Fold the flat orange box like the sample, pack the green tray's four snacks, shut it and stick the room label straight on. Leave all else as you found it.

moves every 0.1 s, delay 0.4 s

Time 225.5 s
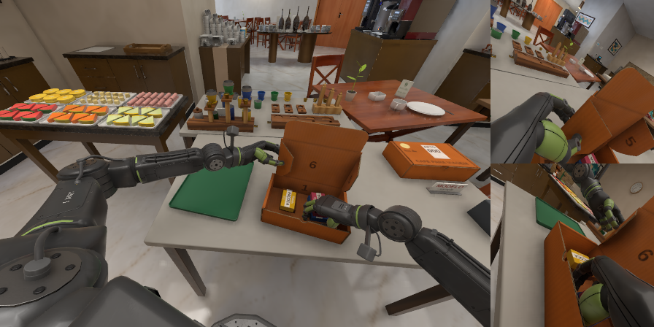C542 R553632321481597518432474568025t515527624i524567625m507567626r490540566l479539560e615596230 L533597357590531469467500406016t515464621i523433624m506433623r490459560l479460554e412580320 E525542

Rt498484500 L505499498t501492498i500505500l500499499
Lt501492498i500505500m500505500r500499499
Rt499487501 L502499497t501491498m500505499
L502499496t501491497i500506499m500506498
Rt500489501 L502499496m499506498
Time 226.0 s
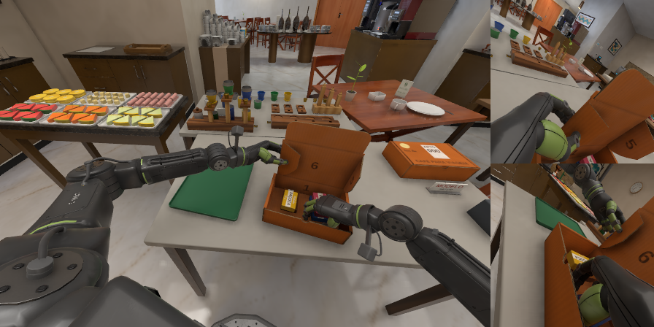C542 R554632321482597518432474568029t513524625i524567625m507567626r490540566l479539560e615596230 L536597357590531469467500406007t515460621i523439623m506438623r490458557l478459552e414582321 E525542

Lt502491497i499506499m499507498
Rt501490501
Rt501491502 Lt502490496m500507498
Rt501492502 Lt502489496i499506498m500507498
Rt501492502 Lt502488496
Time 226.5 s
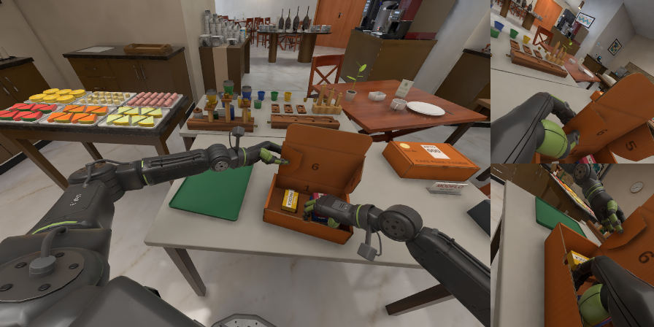C542 R554632321482597518431474568029t513523624i524567625m507567626r490540566l479539560e615596230 L536597357590531469467500406002t515458621i523441624m506440623r490457556l478458551e414583320 E525542

Rt501493501 Lm500508497
Rt502493501
hold
Rt502494501
hold
Rt502495501
hold
Rt503495501
hold
Rt503496501
hold
hold
Rt503497502
hold
hold
Rt503497501 Lt503488495
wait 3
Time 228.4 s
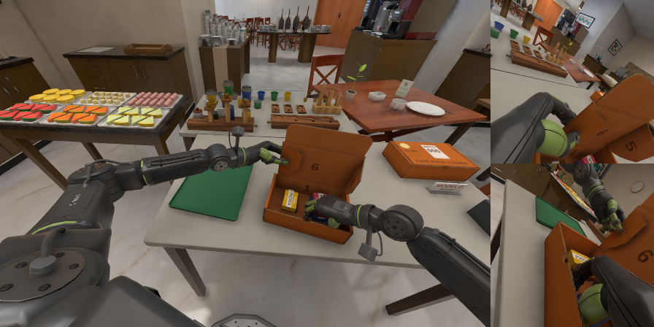C542 R554632321483597518431475568026t515526624i524567625m507567626r490540566l479539560e615596230 L536597357590531469467500405002t515458622i523442624m506440624r490457556l478458551e413583320 E525542

hold
Rt503497500
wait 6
Lt502491496i500504499m499506498
Lt501497499i500501500m500502500
Rt503498501 Lt500501500i500499500m500499500
Lt500503500i500497500m500497500
Lt500505500i500495500m500495500
Lt500522501i501481500m500482500r500500503l500501501
Lt501527501i500478500m500479500r500501504l501502505
Lt501527501m500485500r500502507l500501504
Rt503497502 Lt501519499i500497500m500498500r500501504l500501503
Lt501511499i500504500r499499503l500500502
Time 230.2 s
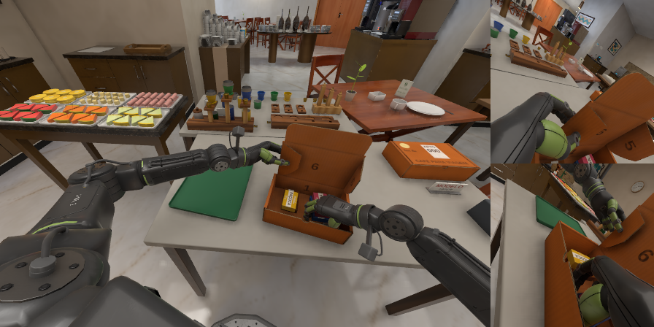C542 R554632321482597518431475568026t515527624i524567625m507567626r490540566l479539560e614596230 L536597356590531469467500406012t514463622i523437625m506435625r490457556l478458551e414583320 E525542

Lt500498501m500504501r500500502
Lt500491501r500500502l500500502
Lt500489501
Lt500490501r500500502l500500502
Lt499493500r500501501
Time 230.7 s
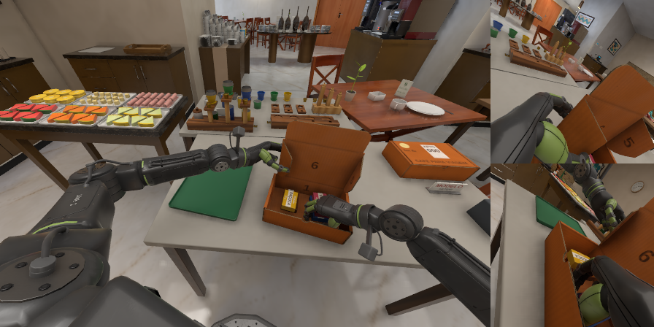C542 R554632321482597518431475568025t515527625i524567625m507567626r490540566l479539560e614596230 L536597356590531469467500406060t516495623i523421625m506421625r490458563l478460556e413583320 E525542

Rt503496500 Lt499494500r500501501l501500501
L499499500
L495499499l501501501
Rt503496501 L490500498
L486500498t500501500
